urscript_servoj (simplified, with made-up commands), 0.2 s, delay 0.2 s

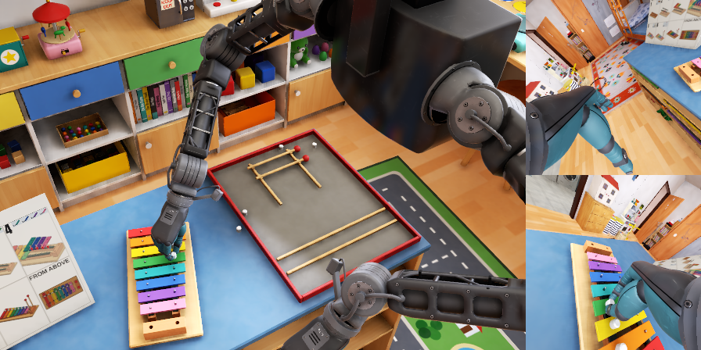R joints 30 46 -70 96 21 -34 37, 488 -163 61, 6 0 -100, 86 51 5, 2, tips 15 35 124, 16 58 126, 7 45 62, -10 43 56. L joints 33 83 -62 130 30 -52 67, 429 319 239, 0 0 -100, -100 0 0, 96, tips 15 12 123, 21 -106 124, 4 -106 125, -13 -107 122. Torso joints 509. Camera 716 664 1171, -36 -61 -71, -86 50 1
right: servoj([0.5249, 0.8060, -1.2281, 1.6715, 0.3639, -0.5911, 0.6404])
right: rq_move(250)
right: set_thumb([0.015, 0.035, 0.124])
right: set_index([0.016, 0.058, 0.126])
right: set_middle([0.007, 0.045, 0.062])
right: set_ring([-0.010, 0.043, 0.056])
left: servoj([0.5692, 1.4455, -1.0863, 2.2712, 0.5232, -0.9078, 1.1664])
left: rq_move(0)
left: set_thumb([0.015, 0.012, 0.123])
left: set_index([0.021, -0.106, 0.124])
left: set_middle([0.004, -0.106, 0.125])
left: set_ring([-0.013, -0.107, 0.122])
set_torso([0.509])

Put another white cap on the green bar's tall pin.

right: servoj([0.5249, 0.8065, -1.2283, 1.6724, 0.3638, -0.5919, 0.6405])
right: rq_move(247)
right: set_thumb([0.015, 0.033, 0.124])
right: set_index([0.016, 0.060, 0.126])
right: set_middle([0.007, 0.044, 0.063])
